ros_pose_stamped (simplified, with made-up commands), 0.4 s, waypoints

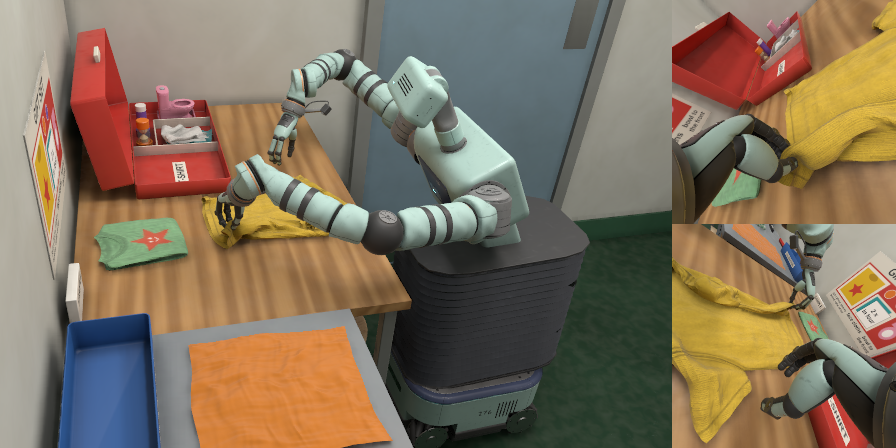R 562 -185 870, 0 0 -100, 75 66 0, 42, tips 12 12 104, 18 66 105, 3 67 105. L 740 61 833, 0 0 -100, -52 86 0, 1, tips 14 -34 103, 18 -46 104, 3 -48 104. Base. Camera 917 1317 1671, -27 -79 -55, -96 28 7
right_pose: {position: {x: 0.5618, y: -0.1850, z: 0.8701}, orientation: {x: 0.411, y: 0.912, z: -0.002, w: 0.001}}
right_gripper: {position: 0.0416}
right_thumb: {thumb_x: 0.0123, thumb_y: 0.0121, thumb_z: 0.1044}
right_index: {index_x: 0.0180, index_y: 0.0660, index_z: 0.1052}
right_middle: {middle_x: 0.0033, middle_y: 0.0666, middle_z: 0.1053}
left_pose: {position: {x: 0.7397, y: 0.0615, z: 0.8326}, orientation: {x: 0.268, y: -0.963, z: -0.002, w: 0.001}}
left_gripper: {position: 0.0005}
left_thumb: {thumb_x: 0.0135, thumb_y: -0.0339, thumb_z: 0.1026}
left_index: {index_x: 0.0179, index_y: -0.0463, index_z: 0.1041}
left_middle: {middle_x: 0.0034, middle_y: -0.0477, middle_z: 0.1038}
base: {forward: 0.0000, left: 0.0000, turn_left: 0.000}

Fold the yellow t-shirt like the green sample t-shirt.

right_pose: {position: {x: 0.5617, y: -0.1848, z: 0.8702}, orientation: {x: 0.411, y: 0.912, z: -0.002, w: 0.000}}
right_gripper: {position: 0.0417}
right_thumb: {thumb_x: 0.0125, thumb_y: 0.0126, thumb_z: 0.1044}
right_index: {index_x: 0.0179, index_y: 0.0655, index_z: 0.1053}
right_middle: {middle_x: 0.0034, middle_y: 0.0662, middle_z: 0.1053}
left_pose: {position: {x: 0.7489, y: 0.0405, z: 0.8296}, orientation: {x: 0.194, y: -0.981, z: -0.001, w: -0.002}}
left_gripper: {position: 0.0000}
left_thumb: {thumb_x: 0.0144, thumb_y: -0.0419, thumb_z: 0.0995}
left_index: {index_x: 0.0174, index_y: -0.0404, index_z: 0.1019}
left_middle: {middle_x: 0.0035, middle_y: -0.0462, middle_z: 0.1031}
base: {forward: 0.0000, left: -0.0001, turn_left: 0.000}
